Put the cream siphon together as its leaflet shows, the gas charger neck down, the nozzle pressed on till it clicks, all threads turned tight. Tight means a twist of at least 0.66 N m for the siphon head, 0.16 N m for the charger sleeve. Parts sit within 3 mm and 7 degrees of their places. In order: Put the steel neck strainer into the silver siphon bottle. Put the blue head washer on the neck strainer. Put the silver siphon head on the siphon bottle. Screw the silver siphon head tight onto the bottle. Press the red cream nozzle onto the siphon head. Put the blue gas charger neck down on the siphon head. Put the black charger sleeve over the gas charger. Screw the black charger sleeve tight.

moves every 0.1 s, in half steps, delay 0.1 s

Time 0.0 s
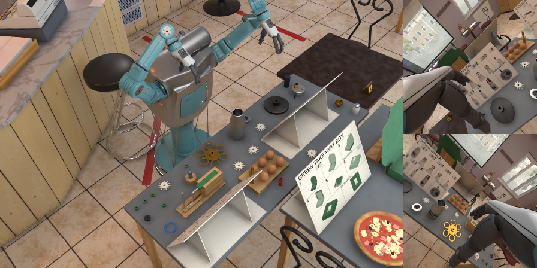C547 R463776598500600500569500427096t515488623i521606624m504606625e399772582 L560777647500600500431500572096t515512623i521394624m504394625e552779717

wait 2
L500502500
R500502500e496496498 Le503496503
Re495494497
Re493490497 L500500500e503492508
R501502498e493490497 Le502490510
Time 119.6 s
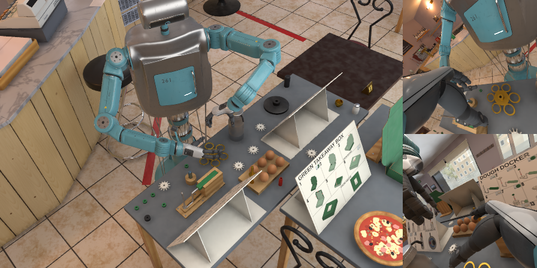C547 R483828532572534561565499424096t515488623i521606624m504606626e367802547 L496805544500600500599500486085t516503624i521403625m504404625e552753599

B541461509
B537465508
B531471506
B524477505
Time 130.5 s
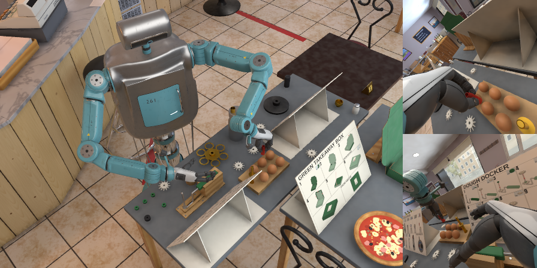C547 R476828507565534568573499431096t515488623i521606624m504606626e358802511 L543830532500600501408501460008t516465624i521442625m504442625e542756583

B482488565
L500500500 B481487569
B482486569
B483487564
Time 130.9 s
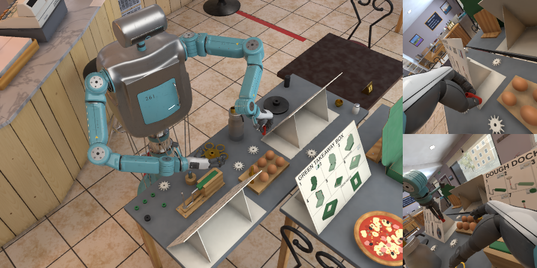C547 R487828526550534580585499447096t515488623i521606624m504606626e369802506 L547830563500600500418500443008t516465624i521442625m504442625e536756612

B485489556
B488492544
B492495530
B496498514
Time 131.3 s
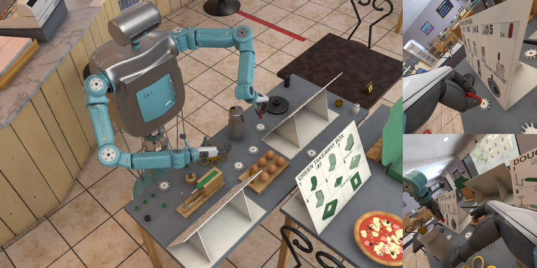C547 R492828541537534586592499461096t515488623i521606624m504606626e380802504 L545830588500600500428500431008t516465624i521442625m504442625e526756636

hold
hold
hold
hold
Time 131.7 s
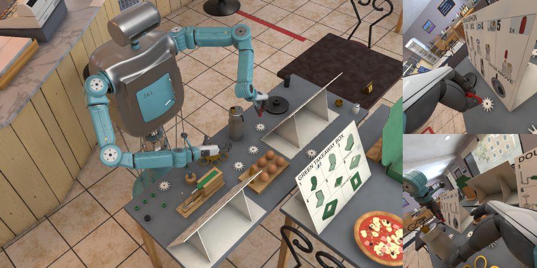C547 R492828542536534587592499462096t515488623i521606624m504606626e382802504 L545830590500600501429500430008t516465624i521442625m504442625e525756640

L500482500500514500500
L500464500500532500500
L500442500501550498500
L499428502503562499500t500482493
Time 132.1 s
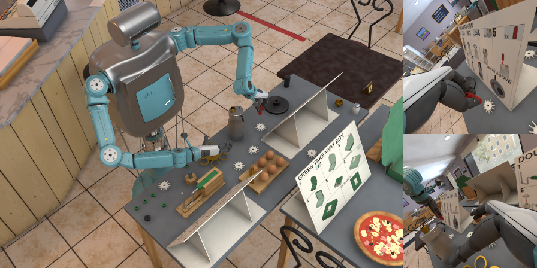C547 R492828542536534587592499462096t515488623i521606624m504606626e382802504 L545825590500600501419501441008t516465624i521442625m504442625e525754642

L497422501503570499500t501479492i500511496m500509496
L493426501501574498500t501477491i500513495m500510495e491468577
L487438500500576500500t501476490m501511494e487476580
L478454501500576500500e485492579
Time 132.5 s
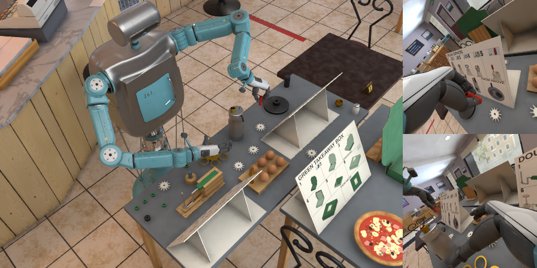C547 R492828542536534587592499462096t515488623i521606624m504606626e382802504 L544809590502600501401502488007t516464624i522442625m503442625e524747656

L469472501501576498500m501511495e485508577
L462486502501576498500e483518576
L457494502501576498500e480518572
L456498504501576498500
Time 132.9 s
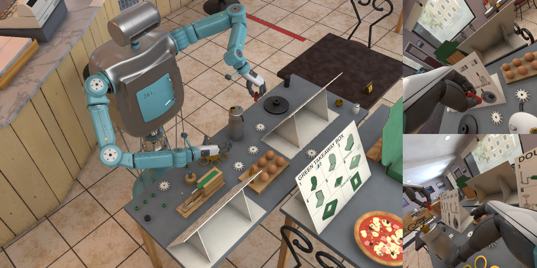C547 R492828543536534587592499462096t515488623i521606624m504606626e382802504 L538804590504600500409503541007t516464624i522443625m503442625e521748672

L454500503500576500500
L454502503498576499500
L454500503498578499500
L456502504498576499500
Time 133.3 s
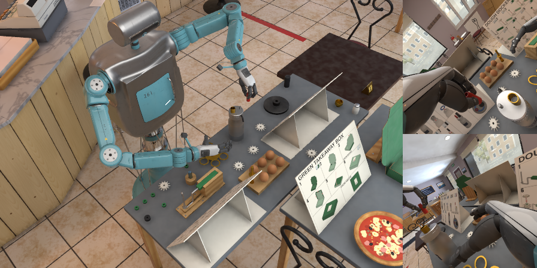C547 R492828543536534587592499462096t515488623i521606624m504606626e382802504 L528804591505600498444505583007t516464624i522443625m503442625e516752684

L462506502500572500500
L468514503500564500500
L479524502499550502500
L490530502499534502500
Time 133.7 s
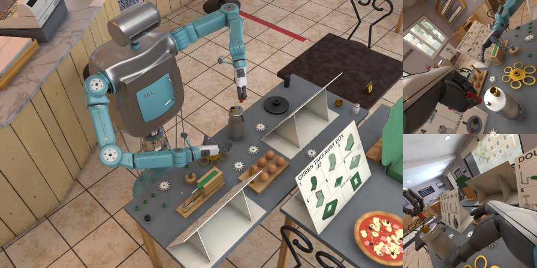C547 R492828543536534587592499462096t515488623i521606624m504606626e382802504 L520806591504600495489506599007t516464624i522443625m503442625e513756690

L497522501500516500500t501481492i498511495
L500510500t501483493i498510496m501510495
Lt500485495i498508497m501509496
hold
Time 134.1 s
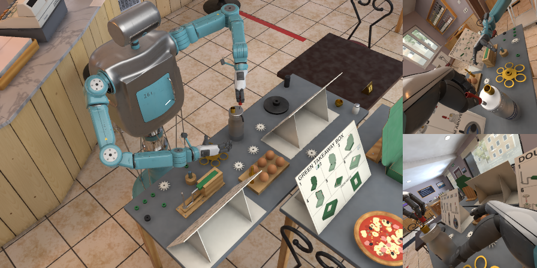C547 R492828543536534587592499462096t515488623i521606624m504606626e382802504 L520809591503600494500506600007t516465624i521442624m503442625e514757689

Lt501484494
hold
hold
L498502499500502500500
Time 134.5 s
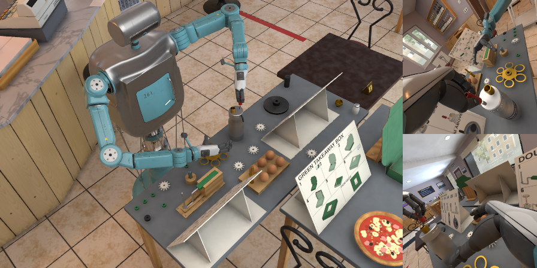C547 R492828543536534587592499462096t515488623i521606624m504606626e382802504 L520809591503600494500506600008t516465624i521442625m503442625e514757689

L498504499502502501500
L500508500
L501510498502500501500
L501512498502500501500
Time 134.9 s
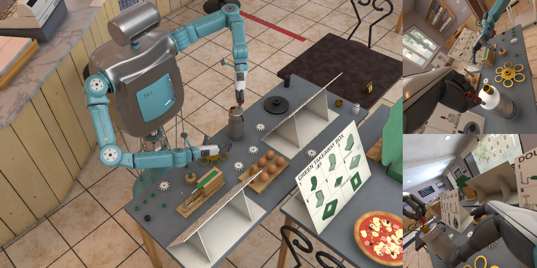C547 R492828543536534587592499462096t515488623i521606624m504606626e382802504 L520810591503600495501505600008t516465624i521442625m503442625e514757689

L501512498
L500510500502500501500
L500510500
L500510500
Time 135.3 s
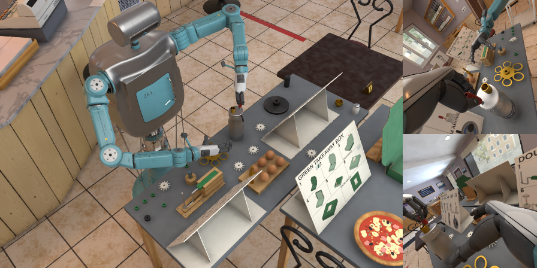C547 R492828543536534587592499462096t515488623i521606624m504606626e382802504 L520813591502600496501504600008t516465624i521442625m503442625e514757688

L500512500
L500512500
L500514500t500483494i500509497
L499514502t500480493i500511496m501510495
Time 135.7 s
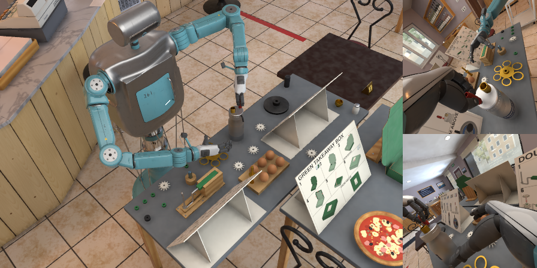C547 R492828543536534587592499462096t515488623i521606624m504606626e382802504 L520814591502600496501504600008t516465624i521442625m503442625e515757688

L502514501t501478491i499513495m501511494
L499514502t501477490e503496499
L499514502e503496497
L500514500t501477491m502511495e501498498
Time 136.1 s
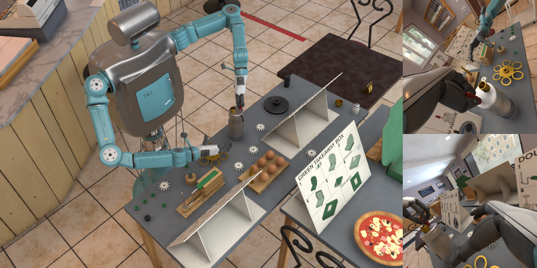C547 R492827543536534587592499462096t515488623i521606624m504606626e382802504 L520816591502600496501504600007t516464624i520443625m503443624e515757687

L502516501e501504498
L501516503e501504498
L501518503e503502499
hold
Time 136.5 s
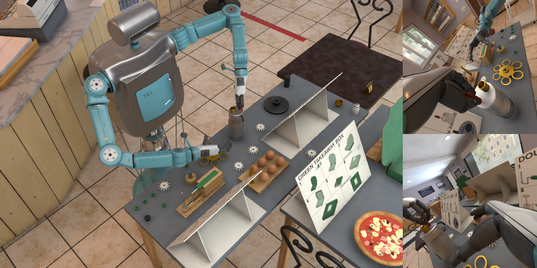C547 R492828543536534587592499462096t515488623i521606624m504606626e382802504 L520817591502600496501504600008t515465624i520443625m504442625e515757687

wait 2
L499510502
L501506503
L501504503
L499502502
L500500500
L500498500
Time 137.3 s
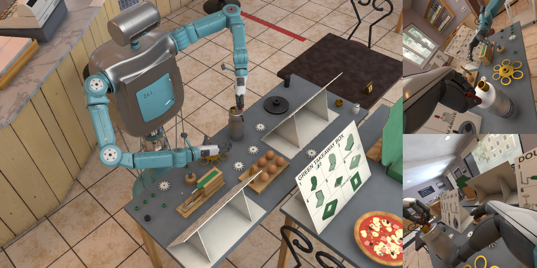C547 R492828542536534587592499462096t515488623i521606624m504606626e382802504 L520817591502600496501504600008t515465624i520443625m504442625e515757687

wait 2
Lt500488496i500507497m500506497
Lt500500499i500501500m500501500
Lt500501500i500499500m500499500
Lt500501500i500498500m500498500
Lt500501500i500498500m500498500
Lt500502500i499497500m500497500
Lt500509500i500490500m501491500
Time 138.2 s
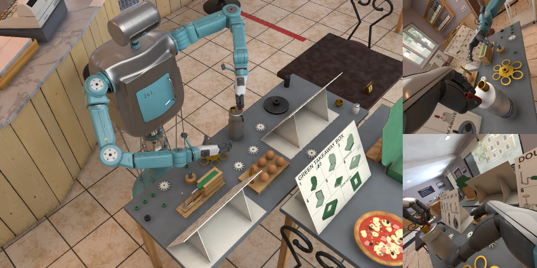C547 R492828542536534587592499462096t515488623i521606624m504606626e382802504 L520817591502600496501504600012t516467624i521440625m504440625e515756687

Li500490500m501490499
Lt500506500i501494500m500494500
Lm500498500
hold
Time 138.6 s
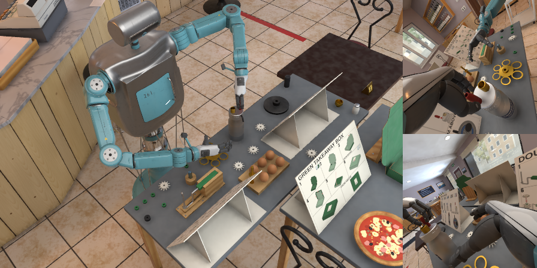C547 R492828543536534587592499462096t515488623i521606624m504606626e382802504 L520817591502600496501504600030t515475624i521431625m504430625e515756687

hold
R483496484492498503500 L500476500
R463490465484496506500 L500452500
R440484444476494509500 L493432492
R425482433470492513500 L479432479
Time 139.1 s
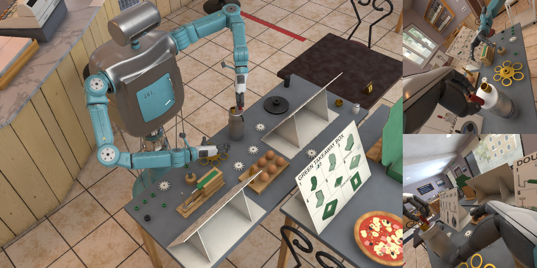C547 R489827539534539585593499463096t515488623i521606624m504606626e379798501 L520812591502600496501504600030t515476624i521431625m504430625e515756688

R417480422466490513500e435424459 L458470452
R414478419463490514500 L439516428502500501500e534466421
R412478418463490514500 L428544416e538470399
R412480418464490512500 L427548416e533478390
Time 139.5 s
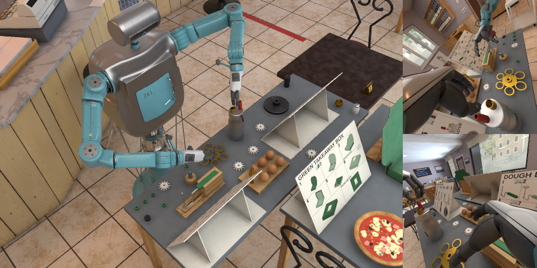C547 R472824524526561575595499469096t515488623i521606624m504606626e366783492 L512806582502600497500503600030t515476624i521431625m504430625e519751679

R412480420462488511500 L425552419501500503500e526492377
R413478420462488511500 L425552419
R413478420462490511500 L427552416
R413480420462490511500 L427552416
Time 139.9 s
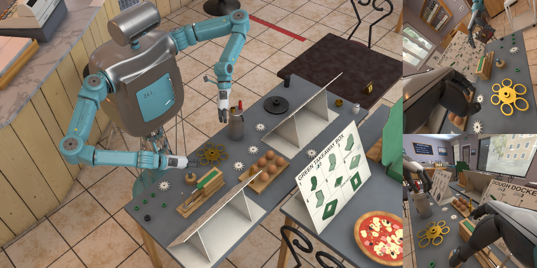C547 R453820506515580557597499476096t515488623i521606624m504606626e351773491 L497816565501600499500501600030t515476624i521431625m504430625e524748655

R413480422461490508500 L426552417500500500500
R411482421461490508500 L428552418e477538377
R412480420461490508500 L428552416e470536385
R413482422462490507500 L428552416500500500500
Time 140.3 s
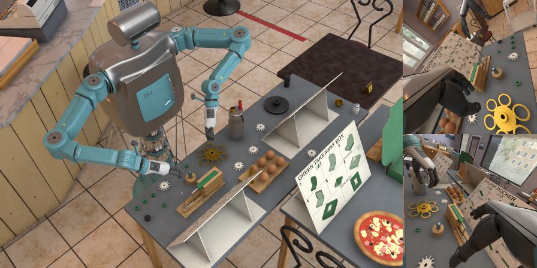C547 R435817489507594534598499482096t515488623i521606624m504606626e338767493 L482827548501600499501501600030t515476624i521431625m504430625e523755629

R419484427464490506500 L427552416
R425486434467492505500 L428552418499500502500
R441488446474494503500 L434552423
R458492463483496503500 L443550432e441540431
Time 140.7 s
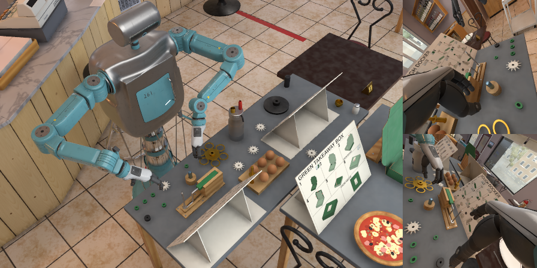C547 R418813473502600509599499489096t515488623i521606624m504606626e327763498 L467837531500600500501500600030t515476624i521431625m504430625e513764607

R478496481490498502500 L460546453500500500500
L479538475
L493524490
R502498501
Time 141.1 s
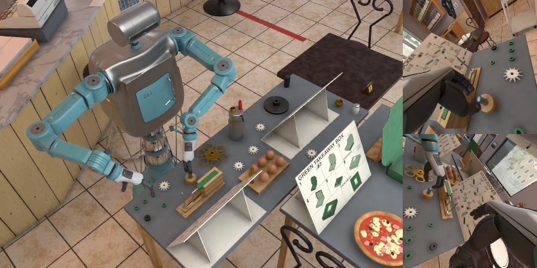C547 R412812467500600500600500491096t515488623i521606624m504606626e324762500 L457846521500600501501499600030t515476624i521431625m504430625e503771597

hold
hold
hold
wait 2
L501508498
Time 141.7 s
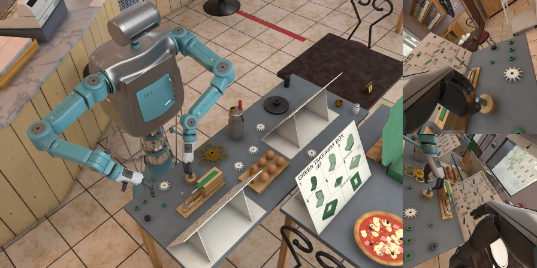C547 R412812467500600500600500491096t515488623i521606624m504606626e324762500 L457847520500600500501500600030t515476624i521431625m504430625e503772596

L502518496500498500500
L500526496
L499528497
L501526498
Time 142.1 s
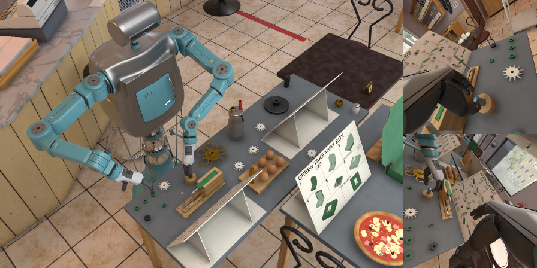C547 R412812467500600500600500491096t515488623i521606624m504606626e324762500 L457851520500600500500500600030t515476624i521431625m504430625e502775596

L500522500
L500518500
L500514500
L500510500
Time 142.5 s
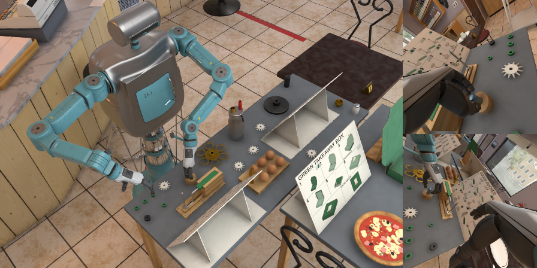C547 R412812467500600500600500491096t515488623i521606624m504606626e324762500 L458856520500600500500500600030t515476624i521431625m504430625e501778596

hold
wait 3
Lt500495500i500503500m500505500
hold
Li500503500m500505500
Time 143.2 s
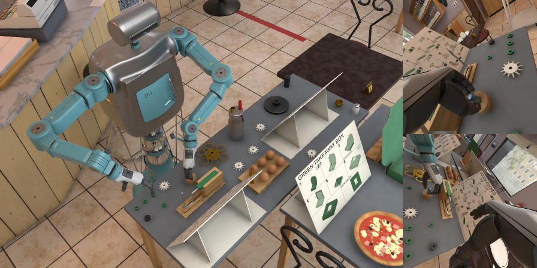C547 R412812467500600500600500491096t515488623i521606624m504606626e324762500 L457856520500600500500500600029t515475624i521431625m504431625e500779596

Lt500496500i500503500m500505500
Li500503500m500505500
Lt500497500i500503500m500505500
Lt500497500i500503500m500505500
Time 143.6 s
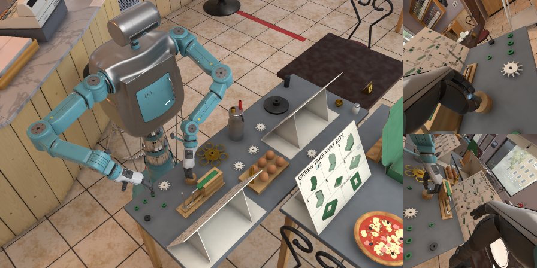C547 R412812467500600500600500491096t515488623i521606624m504606626e324762500 L458856520500600500500500600018t516469624i521436625m504438625e500779596

Lt499497500i500503500m500505500
Lt499501500i500504500m500500499
Lm500499499
Li500504501
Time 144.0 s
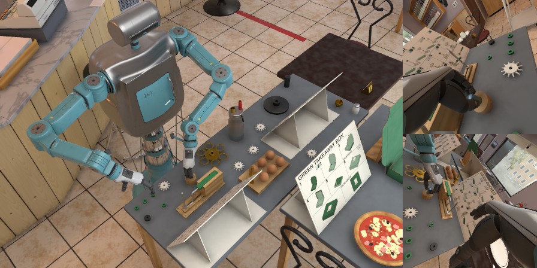C547 R412812467500600500600500491096t515488623i521606624m504606626e324762500 L458856519500600500500500600013t515468625i521439625m504441626e500779596

Li500504500
Li500505500
Lt501496499i500502499
Lt501491498i500504498m500502500
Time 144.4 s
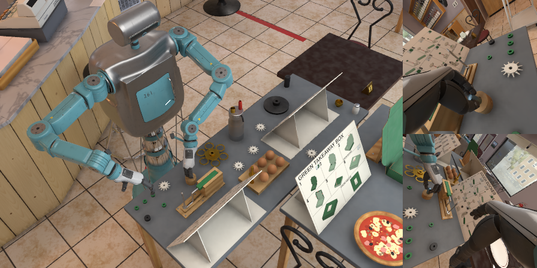C547 R412812467500600500600500491096t515488623i521606624m504606626e324762500 L458856520500600500500500600014t515470624i521442626m504440625e500779596

hold
Li499505498
Lt501492498i499506498m500502499
Lt501490498i499507498m500503499
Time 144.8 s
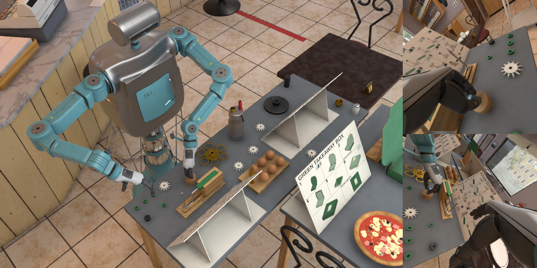C547 R412812467500600500600500491096t515488623i521606624m504606626e324762500 L458856520500600500500500600011t515468624i522442625m504441625e500779596

Lt501490497
Lt501490497i499508497
Lm500503498
hold
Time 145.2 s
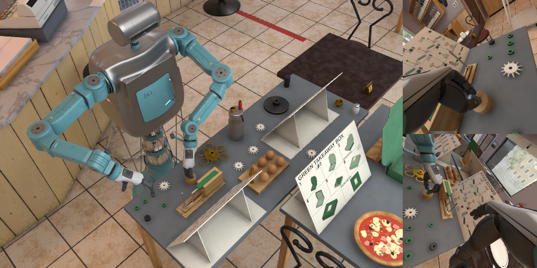C547 R412812467500600500600500491096t515488623i521606624m504606626e324762500 L458856520500600500500500600010t515467624i521442626m504441625e500779596

L500498500
L500484500
L500470500
L500462500e506470496
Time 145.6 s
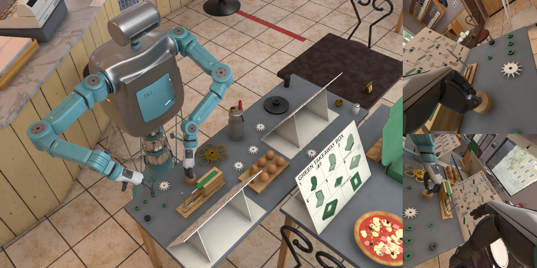C547 R412812467500600500600500491096t515488623i521606624m504606626e324762500 L458855520500600500500500600010t515467624i521443625m504442624e501778596

L502458501501502498500
L505444504501504498500
L509428513500504500500
L529420538500506500500
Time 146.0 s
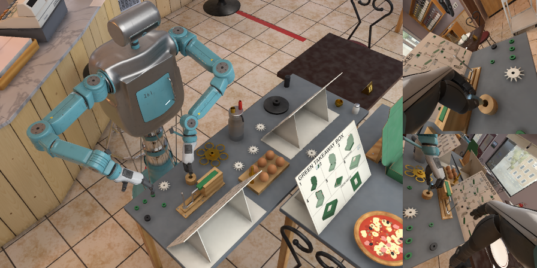C547 R412812467500600500600500491096t515488623i521606624m504606626e324762500 L458846520501600500501500600010t515467624i521443625m504442624e503772596

L551424566501510498500e558432564
L563432582501510498500t501488496i500509497m501503499e563434584
L569440589502510501500t501487496i500510497m501504499e560442600
L573446591502510501500t501485495i500511496e554448613
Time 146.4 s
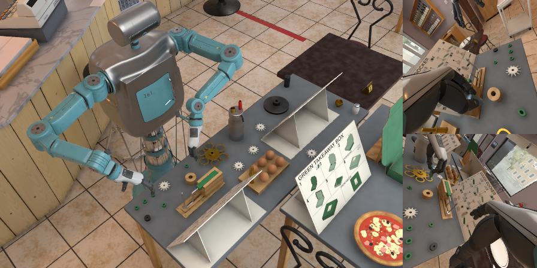C547 R412812467500600500600500491096t515488623i521606624m504606626e324762500 L467830531502600499507501600010t515467624i521443625m504442624e514759608

L573448591503510499500m500505498e543448617
L572448593503508499500i499510496e532454621
Re501498498 L573448591503508499500e521460626
R500500500 L573448591500510500500e509466629
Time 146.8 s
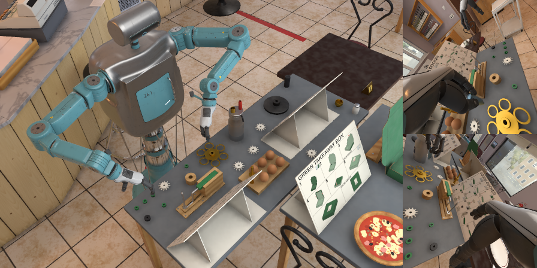C547 R412812467500600500600500491096t515488623i521606624m504606626e324762500 L482819550502600500513500599009t515466624i522444625m504441625e523749632

L572450593502510501500
L574448593503508499500
L573450591503510499500
L570454587501510498500
